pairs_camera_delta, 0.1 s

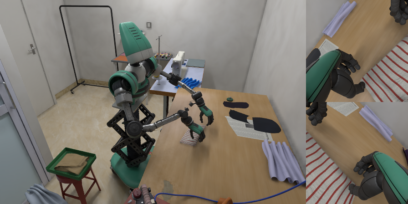R 302 249 1312, 3 86 51, 97 10 -22, 32, tips 15 24 124, 21 71 125, 4 71 125, -12 71 122, -28 73 109. L 401 161 1457, 2 87 50, -72 -33 61, 33, tips 15 -24 124, 21 -72 125, 4 -72 125, -13 -71 122, -28 -73 109. Base. Camera 1731, -1 -86 -51

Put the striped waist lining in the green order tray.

R: position x=+0 y=+4 z=+9 rotation rx=+0.0 ry=-2.3 rz=-0.8 grip=-7 thumb thumb_x=+1 thumb_y=+9 thumb_z=-2 index index_x=+0 index_y=-5 index_z=-1 middle middle_x=+0 middle_y=-3 middle_z=-1 ring ring_x=+0 ring_y=+0 ring_z=+0 little little_x=+0 little_y=-1 little_z=+0 | L: position x=+1 y=+6 z=+3 rotation rx=+0.5 ry=+2.6 rz=+2.0 grip=-6 thumb thumb_x=+1 thumb_y=-9 thumb_z=-1 index index_x=+0 index_y=+4 index_z=-1 middle middle_x=+0 middle_y=+2 middle_z=-1 ring ring_x=+0 ring_y=+0 ring_z=+0 little little_x=+0 little_y=+0 little_z=+0 | base forward=+0 left=+0 turn_left=+0.0
